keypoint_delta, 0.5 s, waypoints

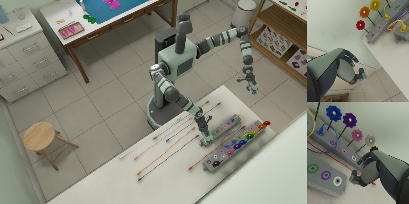R 358 1466 534, 17 98 -7, 43 -13 -90, 12, tips 14 22 90, 15 57 92, 6 37 63, -9 34 56. L 716 1420 907, 6 100 -2, -64 5 76, 12, tips 14 -22 90, 14 -57 92, 5 -37 63, -8 -34 56. Base. Camera 1570, -2 86 50, 100 3 0

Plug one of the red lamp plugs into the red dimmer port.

R447535408391481433405484442t500500500i500500500m500500500r500500499 L437505482570476568572478558t500500500i500500500m500500500r500500499 B500500500
